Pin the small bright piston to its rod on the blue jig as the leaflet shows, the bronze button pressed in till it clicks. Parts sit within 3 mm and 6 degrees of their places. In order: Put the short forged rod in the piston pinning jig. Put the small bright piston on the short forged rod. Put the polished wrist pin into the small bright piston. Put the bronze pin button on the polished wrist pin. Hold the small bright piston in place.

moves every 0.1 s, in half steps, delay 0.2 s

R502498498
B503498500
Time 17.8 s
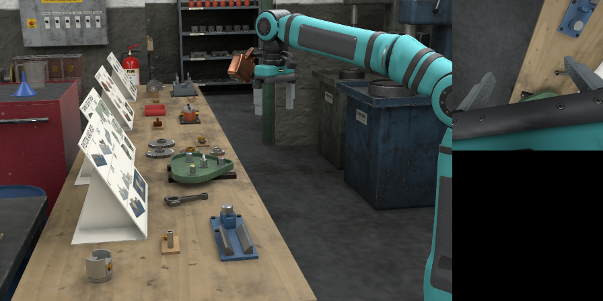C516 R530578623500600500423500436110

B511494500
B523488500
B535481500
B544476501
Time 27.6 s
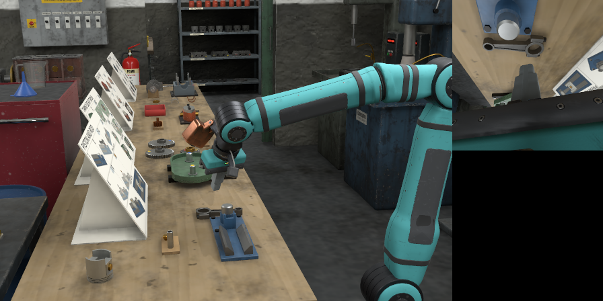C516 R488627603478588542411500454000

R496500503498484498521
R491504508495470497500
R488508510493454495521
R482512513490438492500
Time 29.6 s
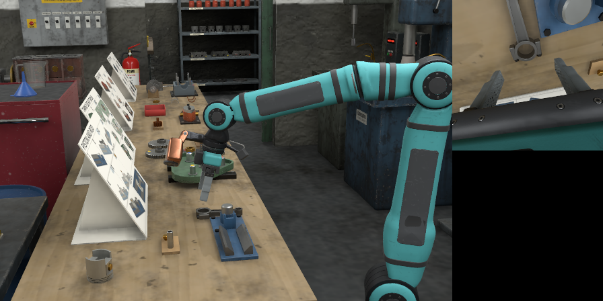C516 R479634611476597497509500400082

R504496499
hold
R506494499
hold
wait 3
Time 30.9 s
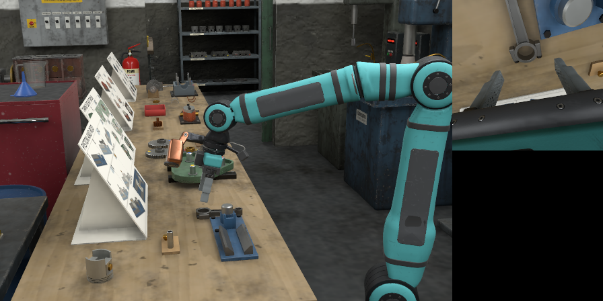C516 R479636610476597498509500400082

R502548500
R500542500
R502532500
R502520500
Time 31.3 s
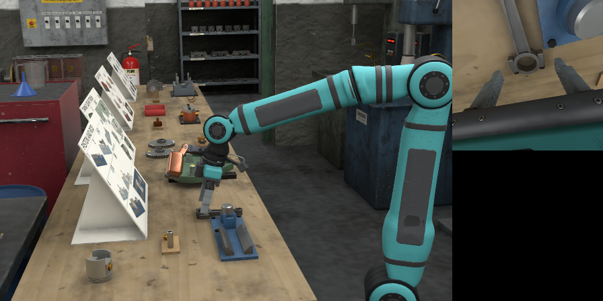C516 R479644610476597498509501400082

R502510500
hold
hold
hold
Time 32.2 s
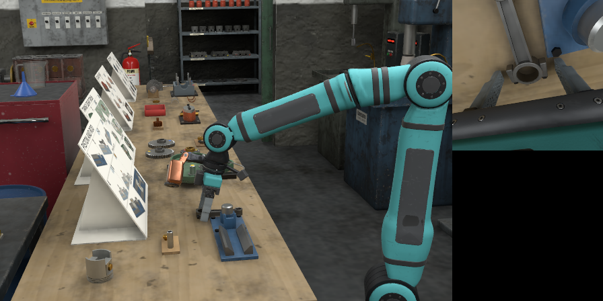C516 R479649611476597498509500400067

R504498499500500502490
R504498499500500502490
R502498500500500500490
hold
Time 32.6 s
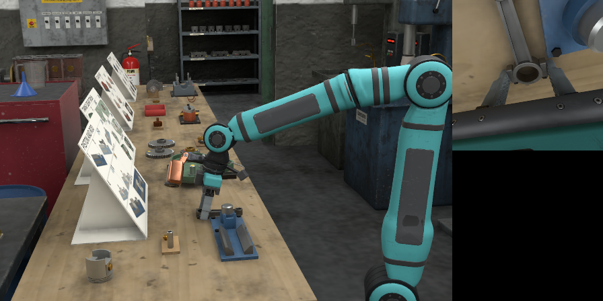C516 R479649610476597498509501400057

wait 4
R502490500
R502480500
R502464500
R504448499
R506432497500506500500
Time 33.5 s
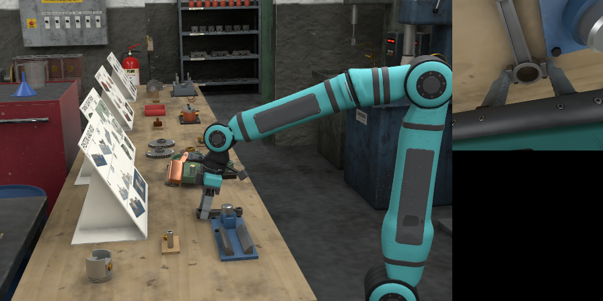C516 R479649611476597498509500400057

R507424495500514500500
R513428492500530500500
R516436487500544500500
R523448482500562500500
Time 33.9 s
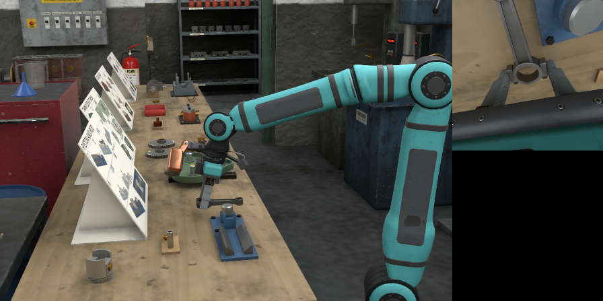C516 R479640610476597499506500400057

R527456479500574500500
R530462476500580500500
R532464476500584500500
R534470473500584500500
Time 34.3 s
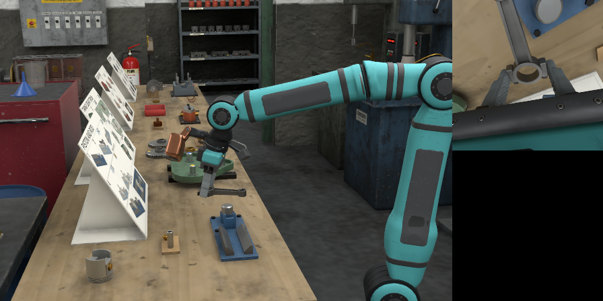C516 R483630607477597507470500405057

R535476471500586500500
R539484468500586500500
R541490466500584500500
R541498466500582498500
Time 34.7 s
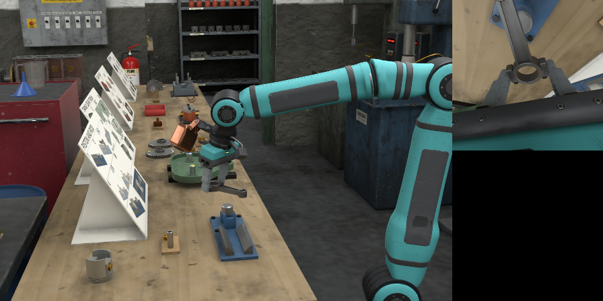C516 R488626603483597517429500429057

R539504468500576498500
R531510472500564498500
R525514479500550500500
R518516487500532500500
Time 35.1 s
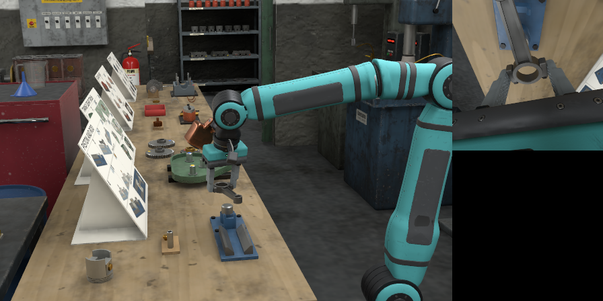C516 R494626598492597523405500468057

R511514492
hold
R504502497498502498500
hold
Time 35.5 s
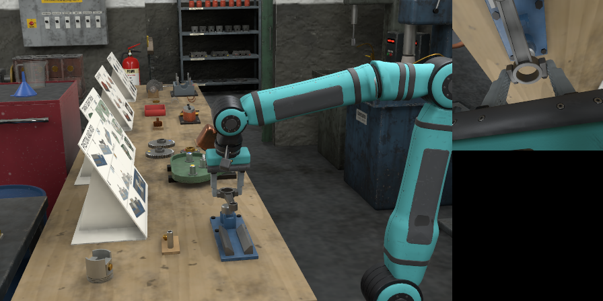C516 R496629596497597524401500486057

hold
hold
hold
R502500500500500502500
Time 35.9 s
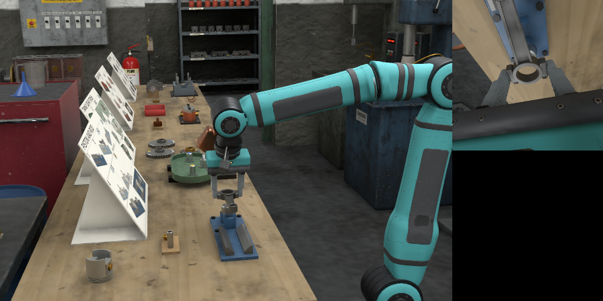C516 R496629595497597523401501487057

R502504500
R502508500
R502510498
R500512498
R500512498
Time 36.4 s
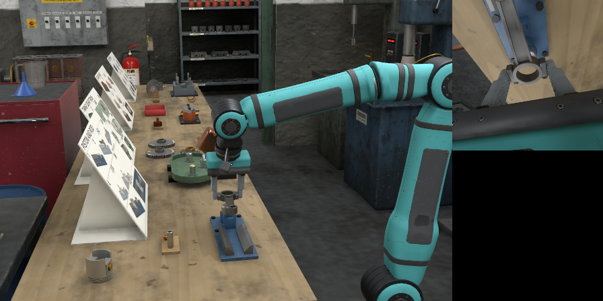C516 R496631595497597524401500487057

R502512500
R502510500
R502510500
R502510500
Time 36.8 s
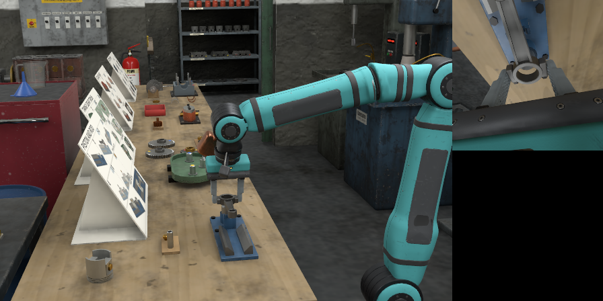C516 R496633595497597524401500487057

R502510500
R502510500
R502510500
R502512500
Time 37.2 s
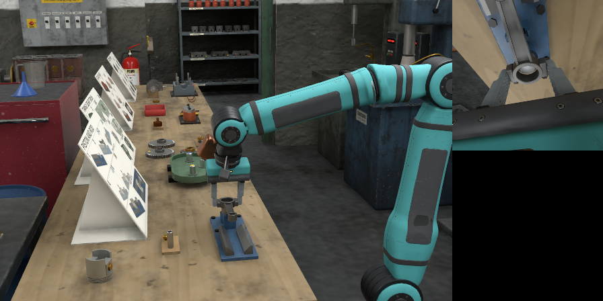C516 R496636595497597524401500487057

R502512500
R502512500
R502512500
R502510500
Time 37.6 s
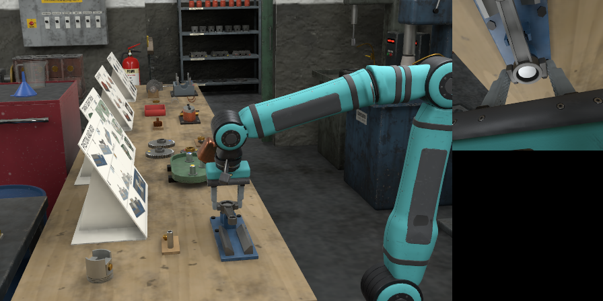C516 R496638595497597524401500487057

hold
hold
hold
R502500500500502500518
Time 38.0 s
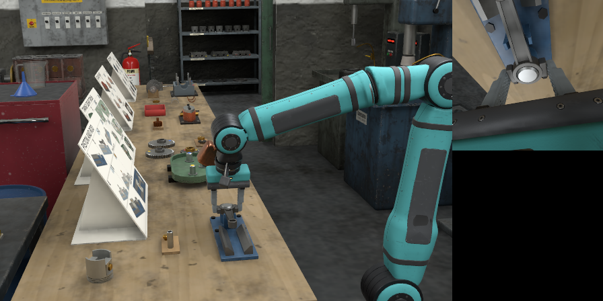C516 R496640595497597524401500487057

hold
hold
hold
hold
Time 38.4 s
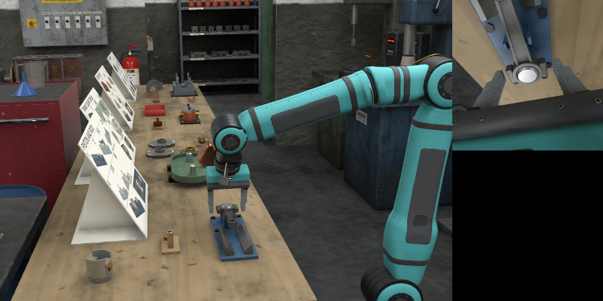C516 R496640595497597524401500488075

hold
R502490500
R502482500
R502464498500498500500
R501450492
R493442475496492501500
R483444454492486499503
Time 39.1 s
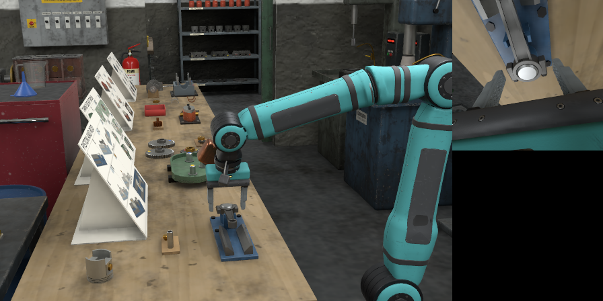C516 R496638595497597524401500487075

R467456423487476496500
R454470395483468495500
R444484370478460492500
R439490355476456490500
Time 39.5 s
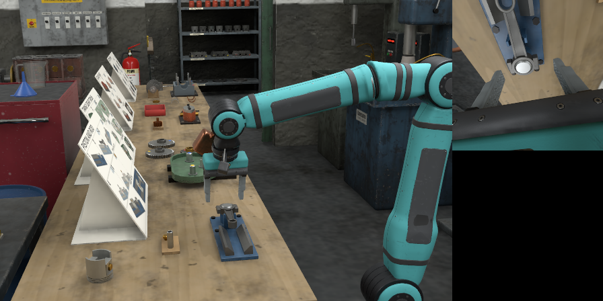C516 R493629587496598519402500478078

R437494347474452489500
R437496345474452489503
R439496344475452486500
R439496344475452486500
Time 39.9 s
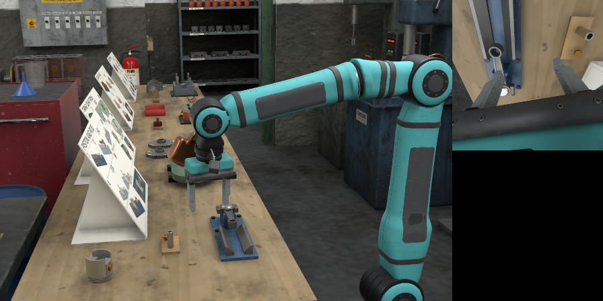C516 R483627567498600508409501458078

R439494346477452484500
R438494351476452482503
R432494364480454479500
R422496384480454479500
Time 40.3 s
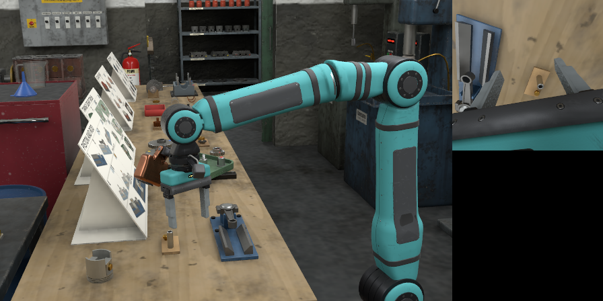C516 R472627539507600494426501432085

R402496418482454477500
R385498452484452477500
R369498483485452474500
R361500505487454476500
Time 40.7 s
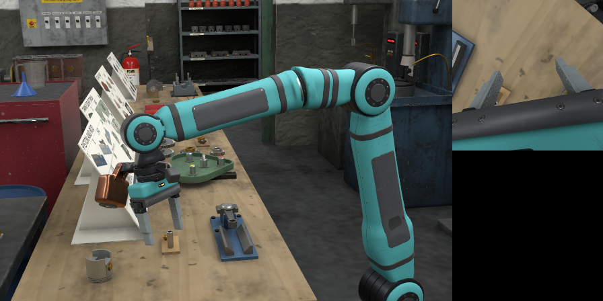C516 R458626522522597488447501415084

R365498517489458476500
R382498520492462479500
R411498514495472485500
R439498511498480488500
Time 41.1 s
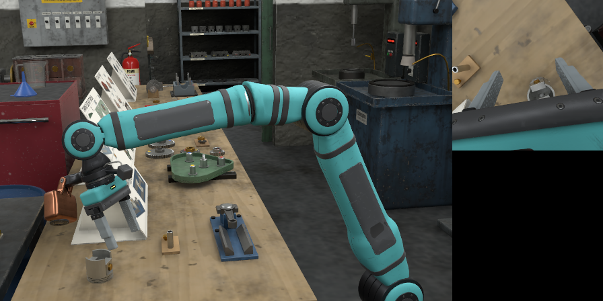C516 R435626522538592489471501404084

R469498508
R487498504
hold
hold
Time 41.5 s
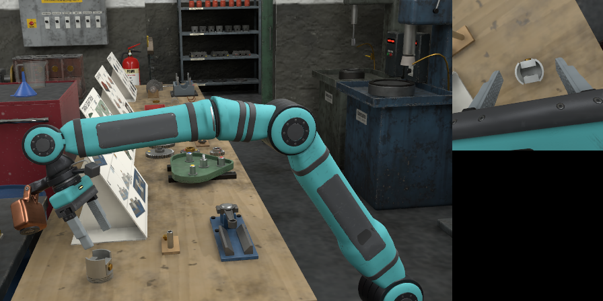C516 R425626523544589492482500402084

hold
R502502500500500498500
R502510500497500496500
R502524502497500492500
R502538502496500491500
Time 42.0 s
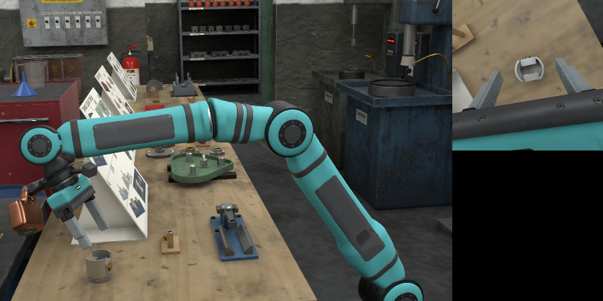C516 R425626524545589492482501402084

R502546502498500488500
R502548502497500486500
R502546502498500488500
R504540501498500488500
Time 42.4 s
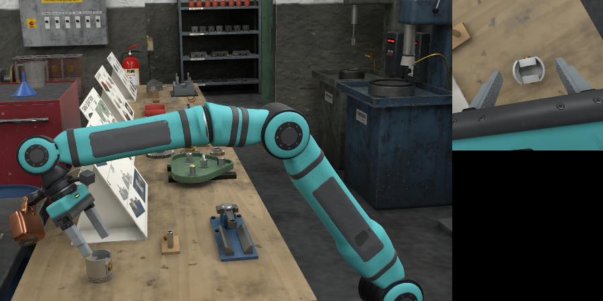C516 R425632524549586491482500402084

R504528499499500492500
R504516499499500494500
R504508499
hold
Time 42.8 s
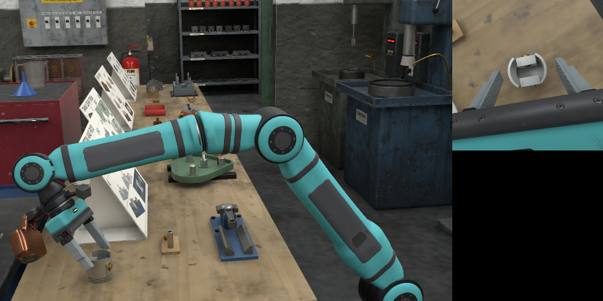C516 R425640524556583490482500402084

hold
hold
R502498500500500500460
R502498500500500500460
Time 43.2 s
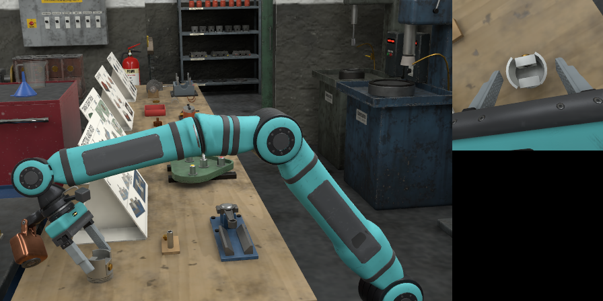C516 R425640524556582489482500402084

R502498500500500500460
R502496500500500500460
R502496500500500500490
R502496500500500500490
R502496500500500500490
hold
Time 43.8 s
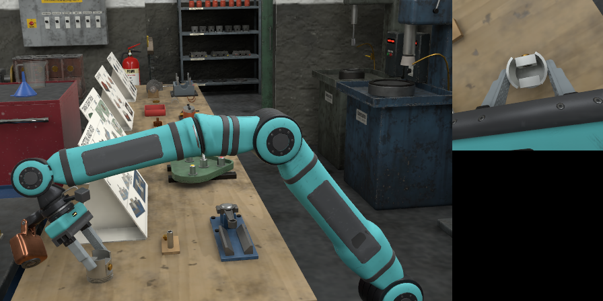C516 R425641524557582489482500402057

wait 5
R504496501
hold
hold
hold
R502488500500500502500
R500480500501500506500
R502464502502500510500
R505450503503498514500
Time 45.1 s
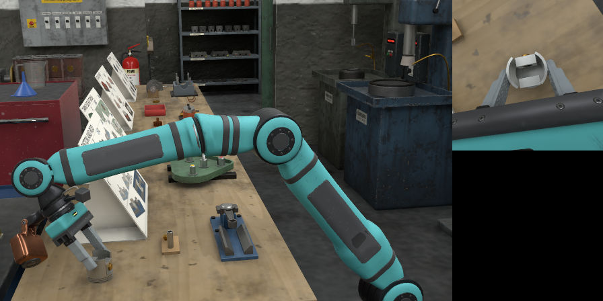C516 R425640524556582489482500402057

R514442510502490522500
R526442518501480530500
R546456528501466538500
R564470539500454545500
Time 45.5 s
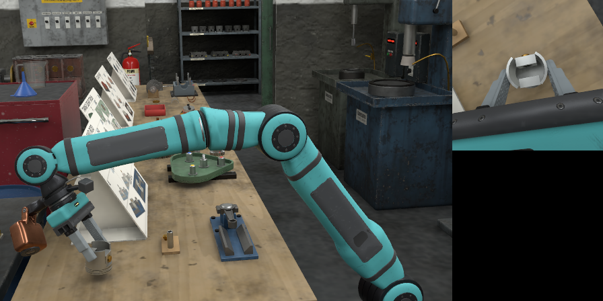C516 R425634524551586491483500401057

R580484546497444549500
R588490549495438552500
R593494550489434553500
R592496548485432552500
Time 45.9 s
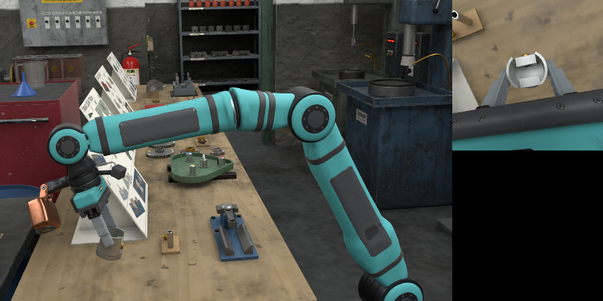C516 R436629531527596501511498401057

R594496548481432550500
R596494545476432547500
R597492543471432544500
R599492541467432541500
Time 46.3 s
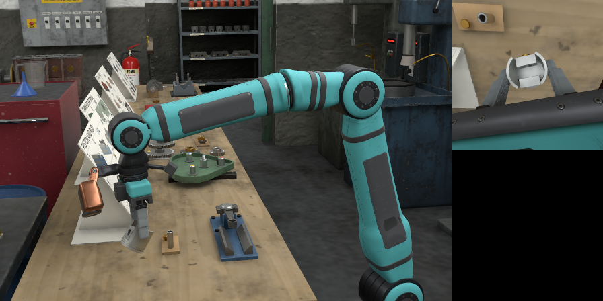C516 R448629538502600499544498410057

R599492541462434537500
R599492543457434534500
R598490547454434529500
R599488551454434525500
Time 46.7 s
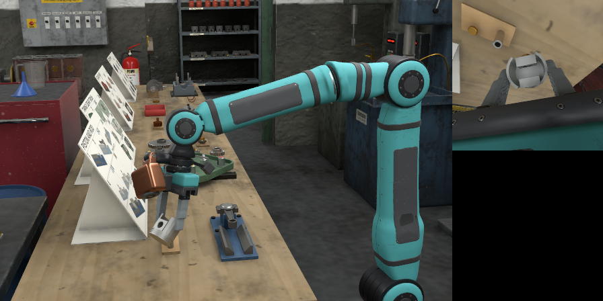C516 R464628544482596478575499434057

R598486555451432519500
R600486557450432515500
R596488558449434511500
R593492554452438507500
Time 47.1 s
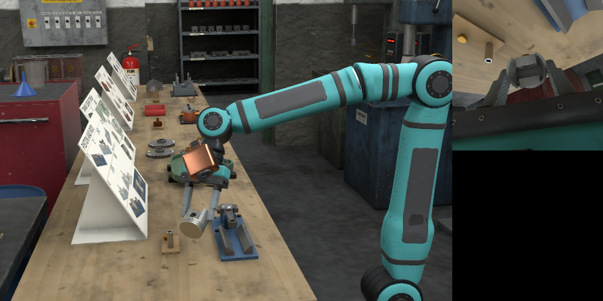C516 R480627552482583447594499467057

R580498546460448501500
R562504537467458500500
R541510525479472498500
R523512514
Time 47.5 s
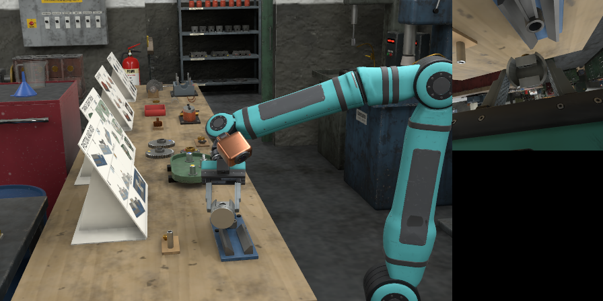C516 R495626561500565424600501501057

R511508506495492497500
hold
hold
hold
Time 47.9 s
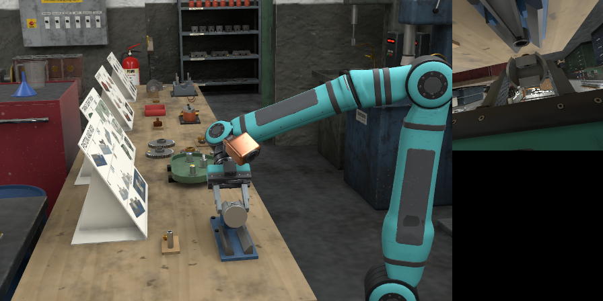C516 R500629565510558419599501513057

hold
R502498500
R502504500498500500500
R502508500
R502510502
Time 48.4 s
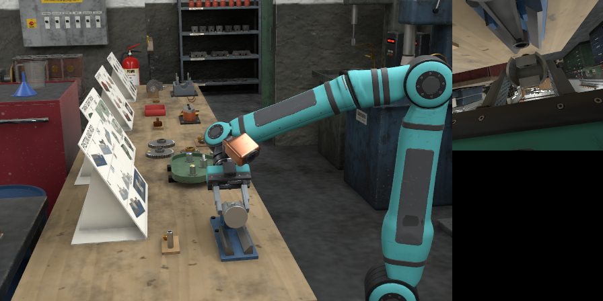C516 R500629565511557419599501514057

R502510502498500500500
R502512502
R502512500
R504512499
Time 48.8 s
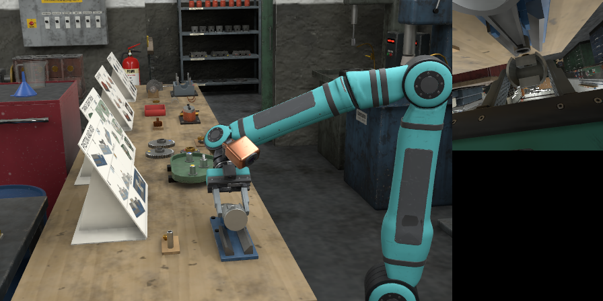C516 R500631565511557418599501514057

R504510499
R502512500
R502512500
R502512500
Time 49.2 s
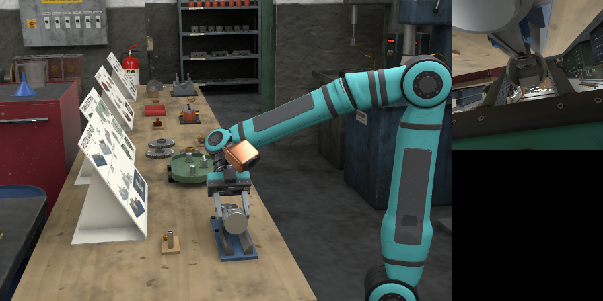C516 R500633565511557418599501514057

R502512500
R502512500
R502512500
R502512500
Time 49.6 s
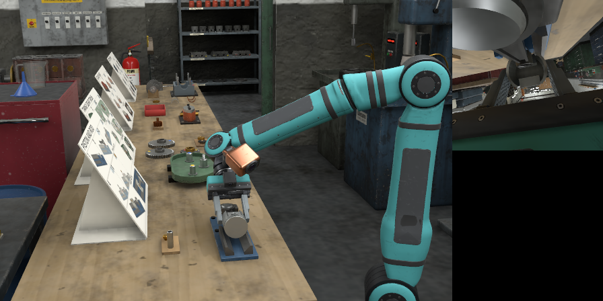C516 R500636565511557418599501514057

R502510500
R502510500
R502506502
R503502506
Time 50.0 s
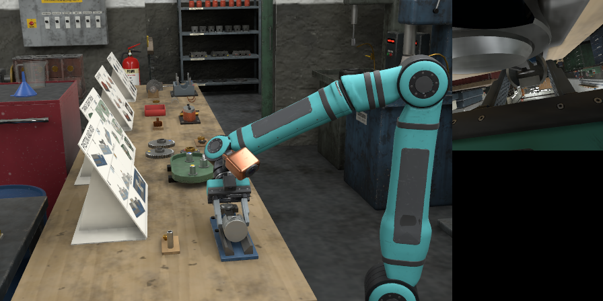C516 R500638565511557418599501514057

R501500508
R500498512
R500498512
R501496514
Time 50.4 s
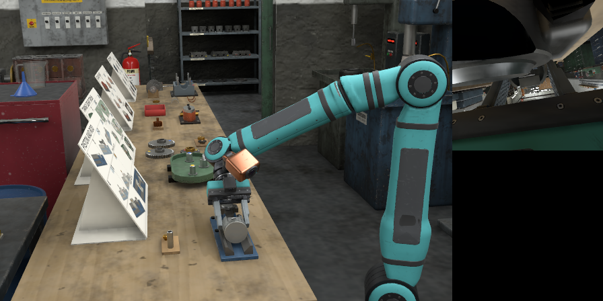C516 R500639566511556418599501514057

R501496514
R501496514
R501496514
R501498514
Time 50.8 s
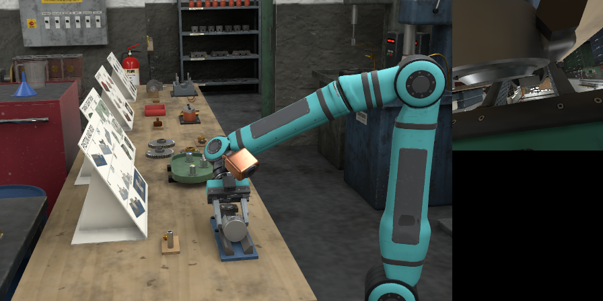C516 R500639568511557418599501514057

R501498514
R501498514
R501496514
R501496516
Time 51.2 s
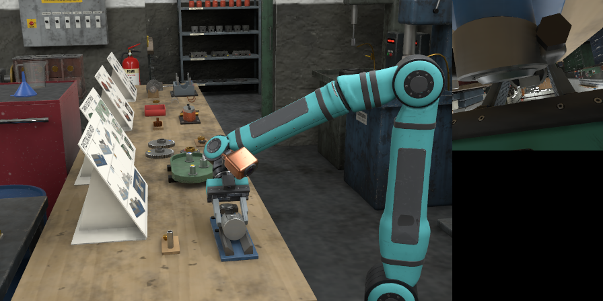C516 R500639570511556418599501514057

R500496512
R501498508
hold
hold
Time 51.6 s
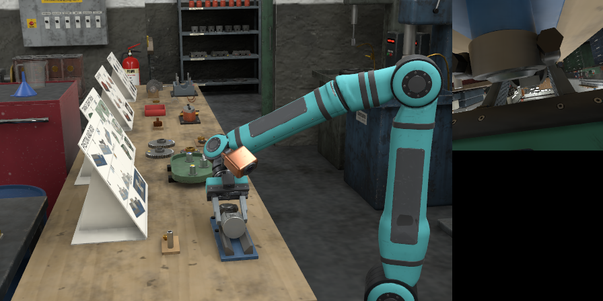C516 R499639573511557418599501514057

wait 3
R502498500
hold
hold
R502500500500500500519
hold
hold
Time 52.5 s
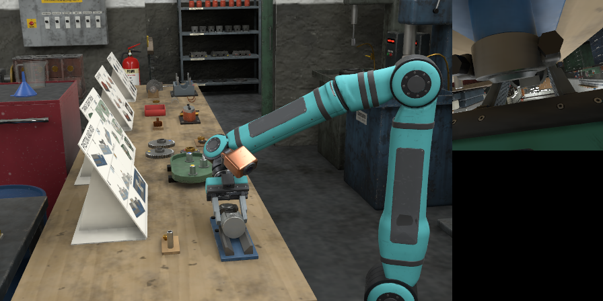C516 R499639573511557418599501514061

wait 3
R502492500
R502482500
R502468498
R501452496504498501494
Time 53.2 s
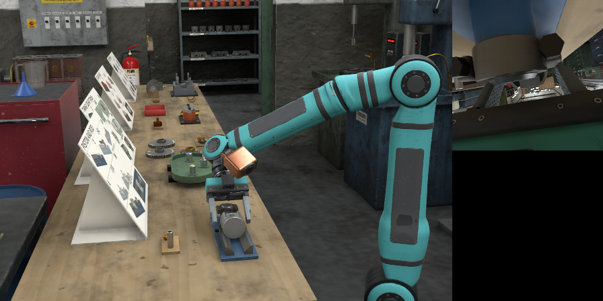C516 R499639573511556418599501514076

R494436489513500502500
R484426479523500504484
R465428466540500505500
R447440457554500508488
